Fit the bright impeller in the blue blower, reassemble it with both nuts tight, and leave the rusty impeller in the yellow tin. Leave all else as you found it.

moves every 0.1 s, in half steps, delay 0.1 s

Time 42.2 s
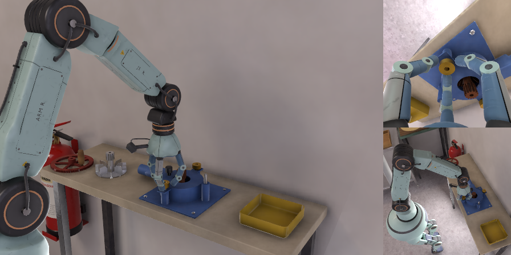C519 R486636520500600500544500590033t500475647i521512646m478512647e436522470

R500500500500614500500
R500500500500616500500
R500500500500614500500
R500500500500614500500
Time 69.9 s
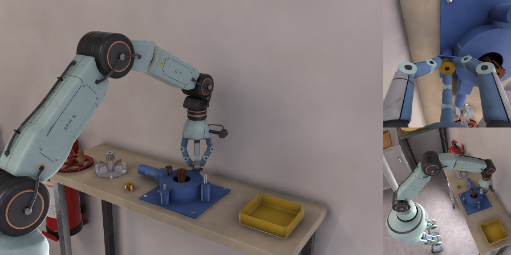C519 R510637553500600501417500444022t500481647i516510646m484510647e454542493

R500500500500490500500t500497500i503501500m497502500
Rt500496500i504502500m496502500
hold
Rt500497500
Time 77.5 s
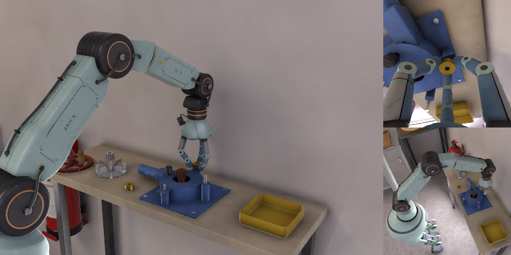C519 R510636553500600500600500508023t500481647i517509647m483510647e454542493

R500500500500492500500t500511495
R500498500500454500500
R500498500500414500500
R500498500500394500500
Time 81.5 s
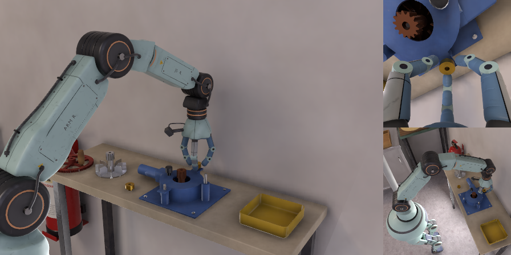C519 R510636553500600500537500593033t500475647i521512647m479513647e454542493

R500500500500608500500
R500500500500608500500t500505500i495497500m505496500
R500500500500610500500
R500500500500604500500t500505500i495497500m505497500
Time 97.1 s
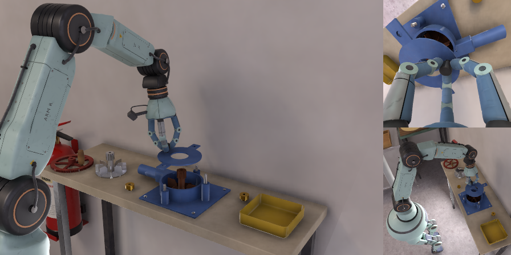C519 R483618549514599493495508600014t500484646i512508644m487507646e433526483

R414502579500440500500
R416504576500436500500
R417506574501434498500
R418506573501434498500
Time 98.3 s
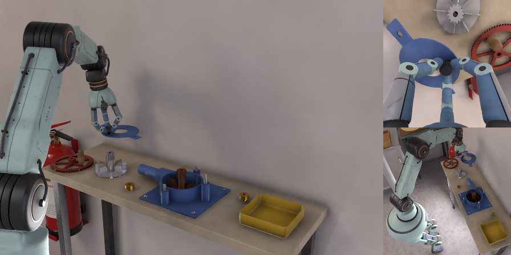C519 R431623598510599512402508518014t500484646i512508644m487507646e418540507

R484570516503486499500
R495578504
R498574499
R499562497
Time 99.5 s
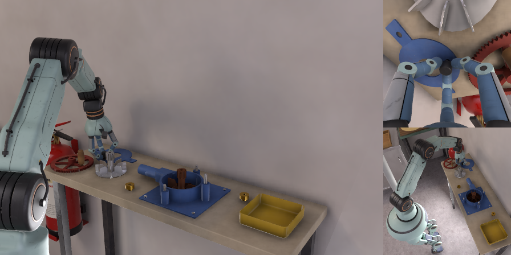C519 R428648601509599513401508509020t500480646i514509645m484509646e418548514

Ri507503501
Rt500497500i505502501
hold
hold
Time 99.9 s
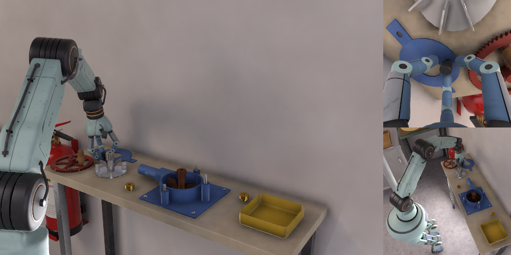C519 R428648601510599514401508509034t500475646i521512646m478512647e418548514

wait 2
R500486500t500496500i504502500m497502500
R501468498
R507442493499502502500
R518424483499508502500
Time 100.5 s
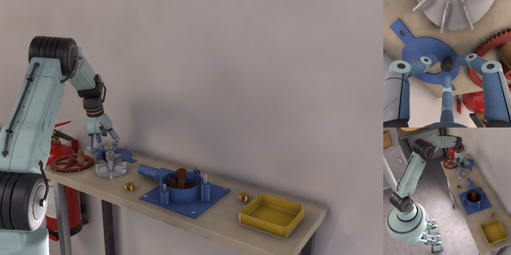C519 R428643601509599513401508509041t500471646i525514646m475514647e418545512

R540426464497514501500
R563438446496520502500
R576458433495524504500
R582478427495526504500
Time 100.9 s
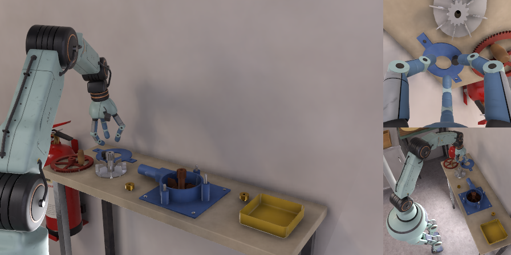C519 R438628592509599511403507521042t500471646i525514646m475514647e423536502

R583490425495528504500
R583494425495530504500
R586494425494530506500
R586494425494530506500
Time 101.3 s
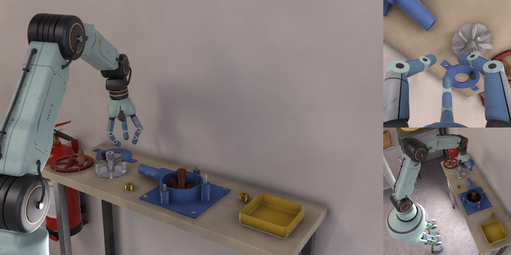C519 R456626575507600506409504542042t500471646i525514646m475514647e429530492

R586494425495530504500
R586494425497530505500
R583496426497528505500
R583494426497526505500
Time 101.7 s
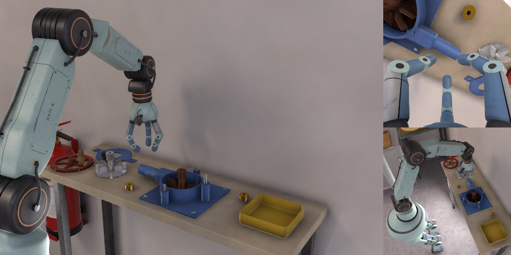C519 R475625558503600503421501561042t500471646i525514646m475514647e435528485

R582494427497524505500
R576494433498522503500
R564496444497516501500
R549496456497510501500
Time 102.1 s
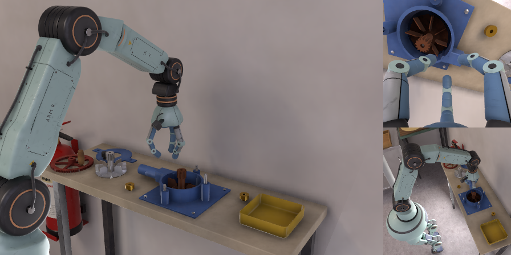C519 R491623542500600501432499574042t500471646i525514646m475514647e440527479

R533498472500506500500
R521500483500504500500
R508500491
hold
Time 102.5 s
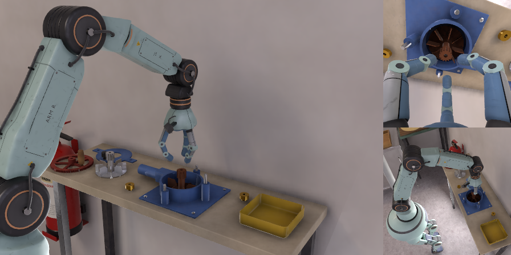C519 R498623536500600501436499577042t500471646i525514646m475514647e442527478

hold
R500512500t500503500i497498500m503499500
R502528501t500504499i495497499m506497498
R501544503t500503500i498499500m502499500
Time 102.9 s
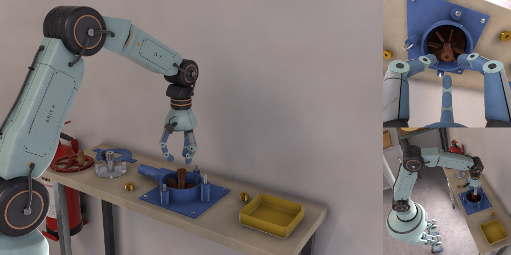C519 R498625536500600500436500577039t500472646i524514646m476514647e443527479

R499550502t500505499i494497498m507496498
R500542500t500499501i501501501m499500501
R500526500t500499501i501501501m498501501
R498512499
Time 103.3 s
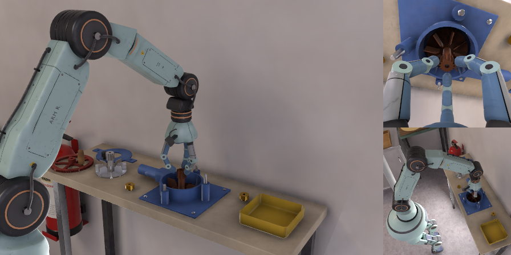C519 R498634537500600500436500577032t500475646i521512646m480512646e445530481

hold
R500500500
Rt500506500i496498500m504498500
hold
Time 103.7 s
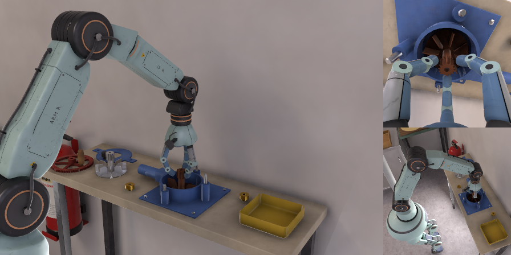C519 R498635536500600500436500577034t500476647i522513646m478513647e445530481

Rt500506500i496497500m505497500
Rt500506500i496497500m505497500
Rt500506500i496497500m505497500
Rt500501500i496498500m505497500
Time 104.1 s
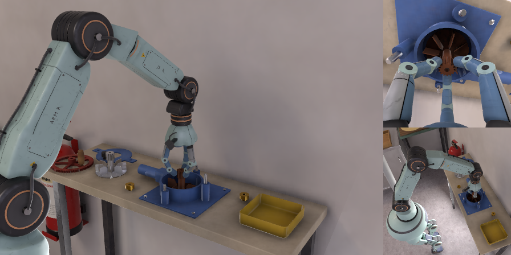C519 R498635536500600500436500577021t500482648i517510647m484510647e445530481

Rt500504498i496498498m504497498
Rt500511494i488493493m512493493
Rt500518491i481489488m519489487
Rt500519490i479488487m521488486
hold
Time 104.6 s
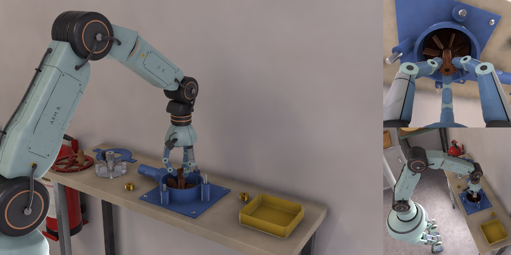C519 R498635536500600500436500577018t500484646i515509646m485509646e445530481

hold
R500484500
R500466500
R500446500
R500436500
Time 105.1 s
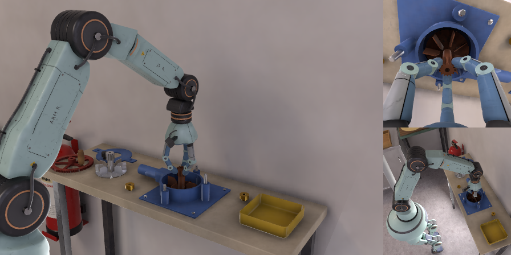C519 R498631536500600500436500577018t500484646i515509646m486509646e443528480

R500430500
R504430498
R517432489
R533440479
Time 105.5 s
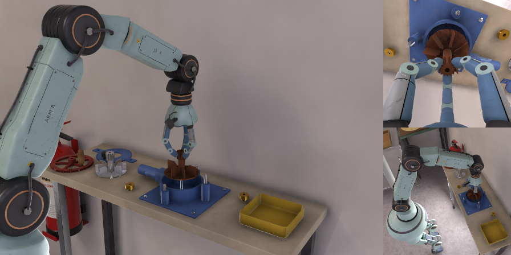C519 R499616536500600501436500576018t500484646i515509646m486509646e441525476

R560460463
R585482448t500517491m520487487
R596496442
R600502439
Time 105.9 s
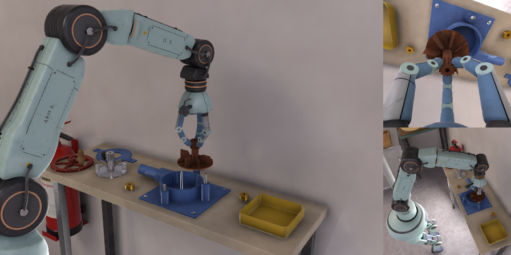C519 R513609527499600501436499576018t500484646i515509646m485509646e447527474

R600506439
R598514440
R595528440
R593538444
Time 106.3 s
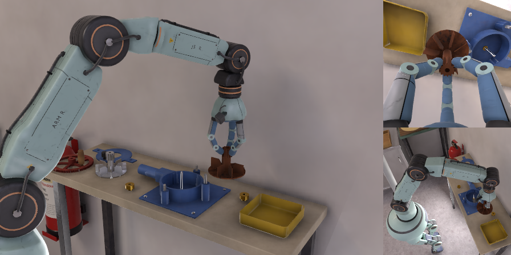C519 R535611513499600501435499576018t500484646i515509646m485509646e461534473

R590544447
R584542450
R572536457
R557528465m519486487
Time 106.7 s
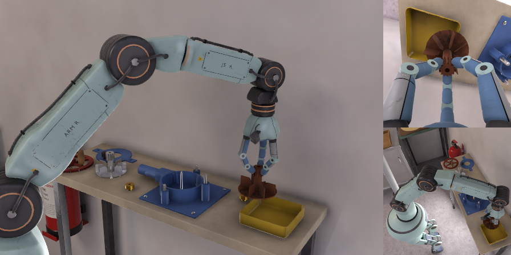C519 R554620501499600501435499576018t500484646i515509646m485509646e474545471

R537518477
R520510487
R509504497
R503500499
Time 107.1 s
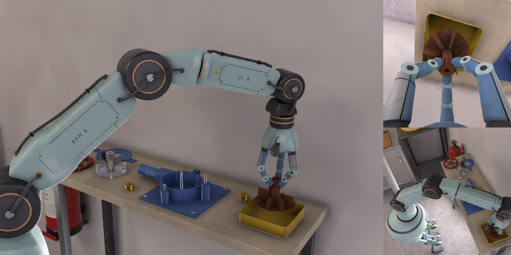C519 R561624497500600501435499576018t500484646i515509646m485508646e479549471

hold
hold
R497510501
R492522502
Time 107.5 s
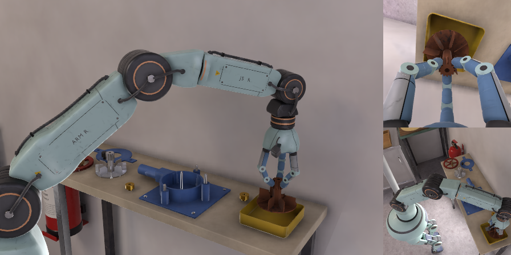C519 R561625497500600500435500576018t500484646i515509646m485508646e479549471

R489534502
R489540502
R494540501
R497534501
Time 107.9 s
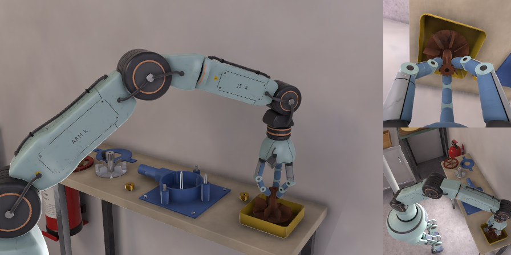C519 R559633497500600500436500576018t500484646i515509646m485508646e478549471

R500522500
R500512500t500513494i485491492m516490491
Rt500505498i495497497m506496497
Rt500499500i501500500m499500500
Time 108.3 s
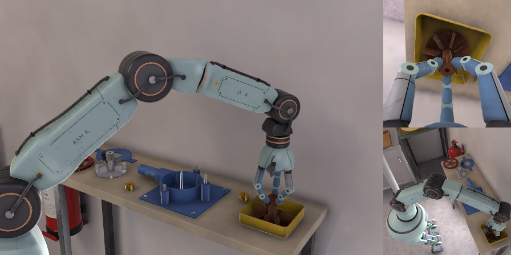C519 R559636497500600500436500576019t500483647i516509646m484509646e479550471

Rt500497500i503502500m497501500
Rt500495500i504502500m496502500
R500502500t500488500i510506500m490506500
Ri508505501m492505500
Rt500494500
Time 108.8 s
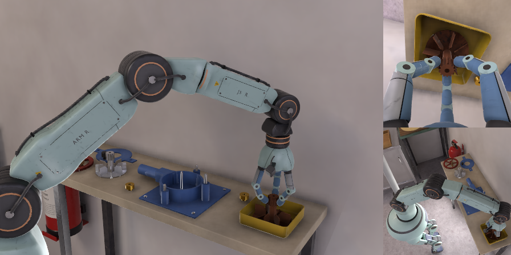C519 R559637497500600500436500576036t500474647i522513646m477513647e479550472

Ri502501500
hold
hold
hold
R500484500
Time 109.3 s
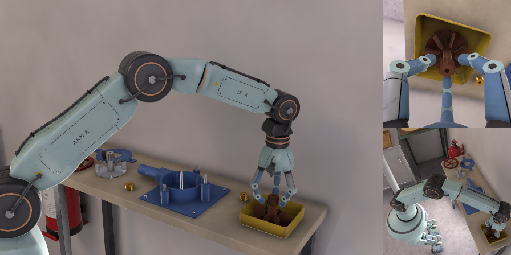C519 R559637497500600500436500576043t500470647i526515646m474515647e479550472

R496468502
R484456509
R470452521
R440464537
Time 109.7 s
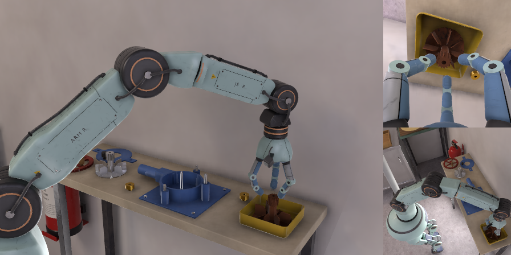C519 R556628499500600501436500576043t500470647i526515646m474515647e475545472

R414482553
R401492562
R399496565
R399496565
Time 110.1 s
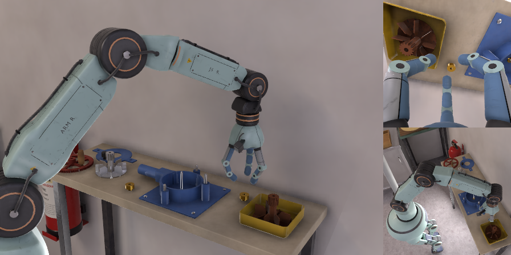C519 R536626512500600500436500576043t500470647i526515646m474515647e461535475

R399498565
R399498562
R398500564
R398500564
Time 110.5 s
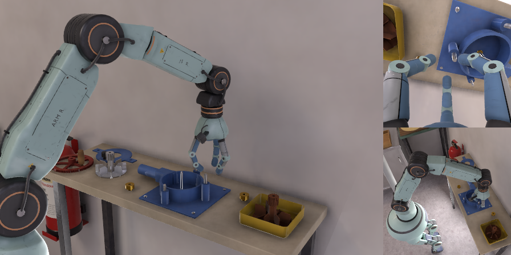C519 R513625527501600500436500577043t500470647i526515646m474515647e449529477

R399500565
R399498565
R399498565
R399500565
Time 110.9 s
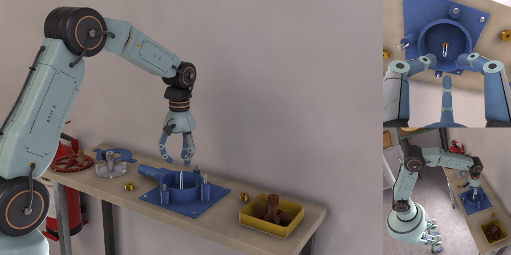C519 R491625541500600500436500577043t500470647i526515646m474515647e440527480

R399500565
R399500565
R399500565
R399500565
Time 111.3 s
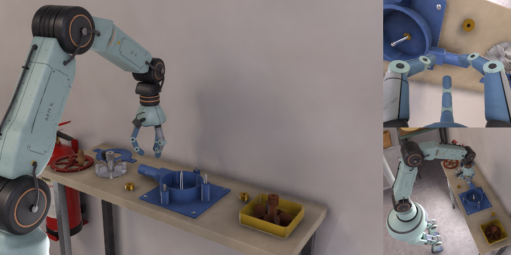C519 R469625556500600500436500577043t500470647i526515646m474515647e433527485

R400500563
R400500563
R405500560
R420498552
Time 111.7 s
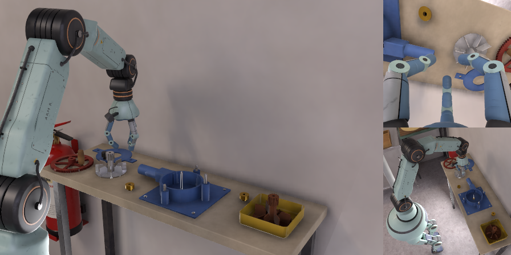C519 R448625570500600500436500577043t500470647i526515646m474515647e427530492

R436500542
R458500527
R475500517
hold
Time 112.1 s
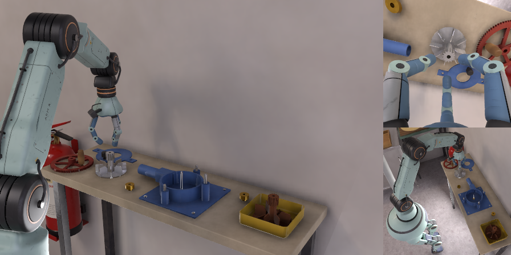C519 R437625577500600500436500577043t500470647i526515646m474515647e424532496

R497500501
R500500500
hold
R500504500t500504500i497498500m503498500
R501514498t500505498i495497498m506497498
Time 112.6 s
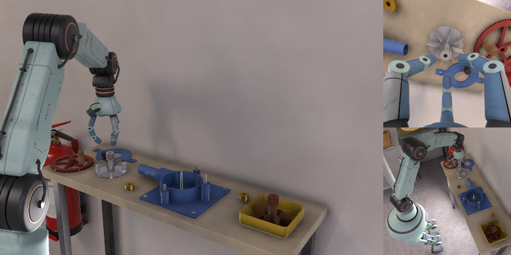C519 R437625577500600500436500577043t500470647i526515646m474515647e424532496

R503526499t500503500i497498500m503499500
R503542499t500506498i494497498m507497498
R501550498t500499501i501501501m499501501
R501542498i501501501m499501501
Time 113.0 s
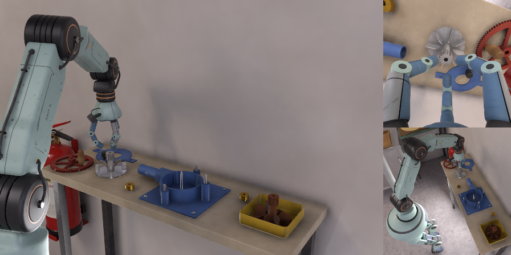C519 R437632577500600500436500577030t500477646i520512645m480512645e424534499

R500526500t500497501
R500512500
Rm499500500
hold
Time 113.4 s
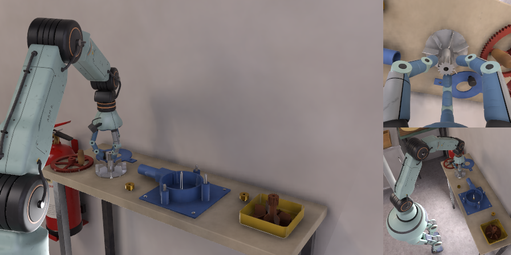C519 R437637577500600500436500577036t500474647i522513646m478513647e424535500

Rt500505500i496498500m504497500
hold
Rt500505500i496497500
Rt500505500i496497500m504497500
Rt500505500i496497500m504498500
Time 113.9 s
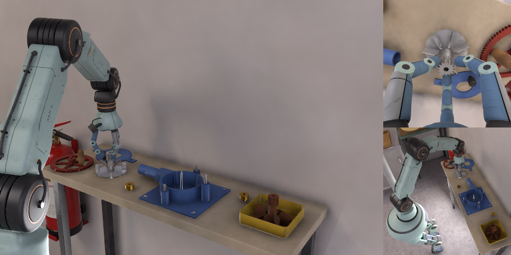C519 R437637577500600500436500577026t500479647i518511646m482510647e424535500

Rt500501500i496498500m505498500
Rt500499500i498499500m501500500
Rt500507497i492496496m508495496
Rt500514494i484491491m516491491
Rt500519491i479488486m522488486
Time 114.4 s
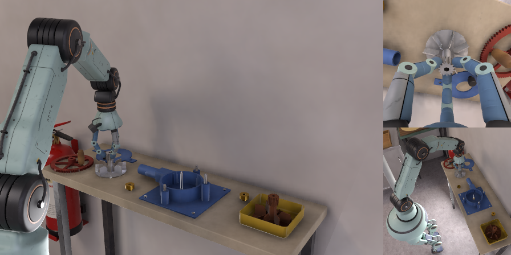C519 R437637577500600500436500577019t500482646i515509646m485509647e424535500

Rt500517491
Ri480488487
Rm520487487
Rt500516492
hold
R500496500
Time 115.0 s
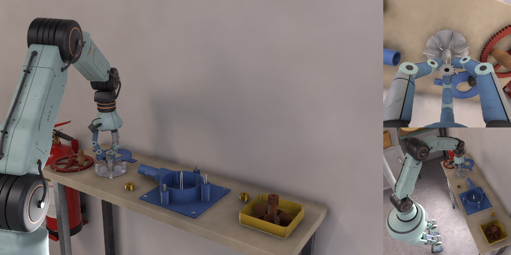C519 R437637577500600500436500577018t500483646i514508646m485509646e424535500

R501486498
R505470496
R520448487
R537428477
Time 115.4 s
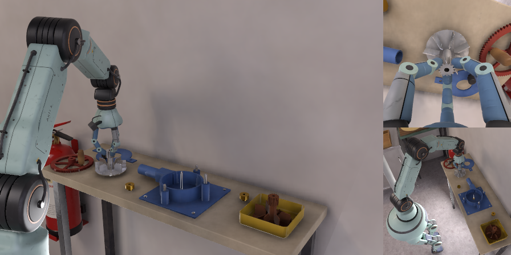C519 R438633576500600500436500576018t500483646i514508646m485509646e425533497

R556426463
R573438452
R585460444
R592476441
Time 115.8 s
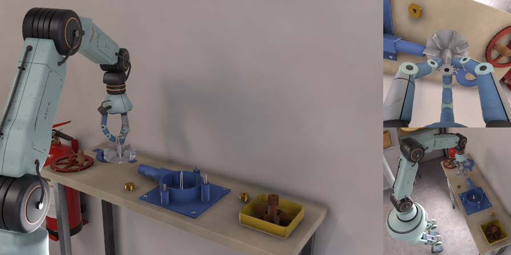C519 R452618567499600501436499576018t500483646i514508646m485509646e428527487

R594484438
R594484438i480489488
R594484438
R595484440
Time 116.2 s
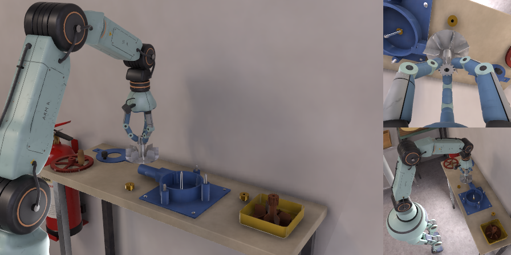C519 R472615553499600501436499576018t500483646i514509646m485509646e433525480

R592490441
R585494444498500499500
R570502453
R554512466
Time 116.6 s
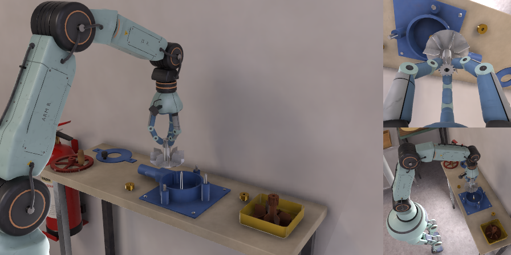C519 R491613541499600500435499576018t500483646i514509646m485509646e438525476

R533516479
R517514489
R505508496
hold
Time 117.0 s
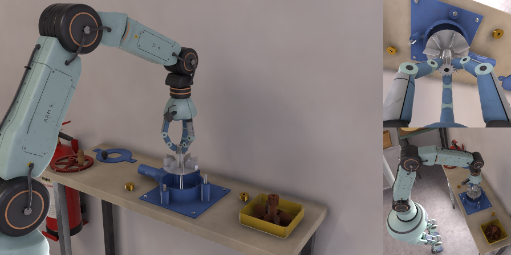C519 R498616536499600500435499576018t500483646i514509646m485509646e440526476

hold
hold
R500500500
R500504500499500497500m521488487
R500506500
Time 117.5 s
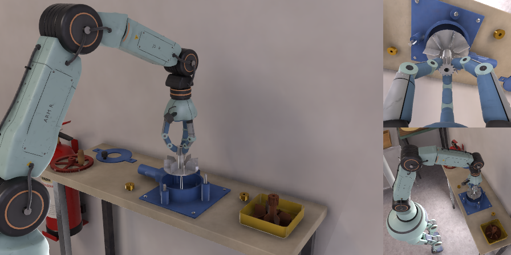C519 R498616536500600500435500576018t500483646i514509646m485509646e440526477

R500508500
R500510500
R500510500
R500510500
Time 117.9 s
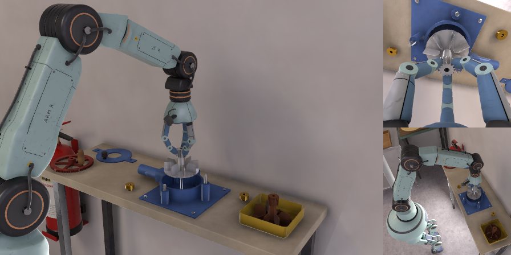C519 R498618536501600500436501576018t500483646i514509646m485509646e441526477

R500510500
R500510500
R500510500
R500510500
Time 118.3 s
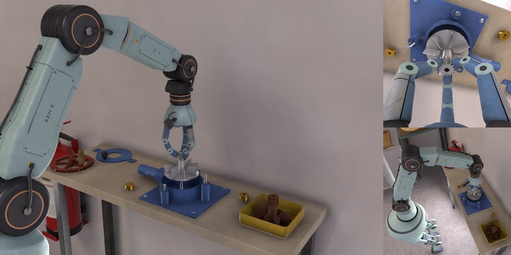C519 R498621536501600500436501576018t500483646i514509646m485509646e441526478

R500510500
R500510500
R500510500
R500510500
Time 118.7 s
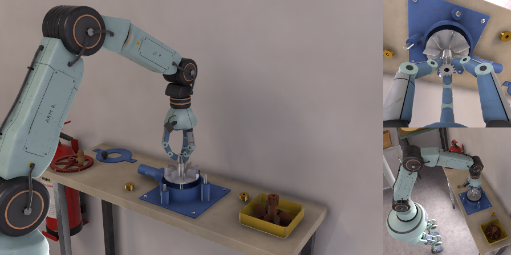C519 R498623536501600500436501576018t500483646i514509646m485509646e442527478

R500510500
R500510500
R500510500
R500510500
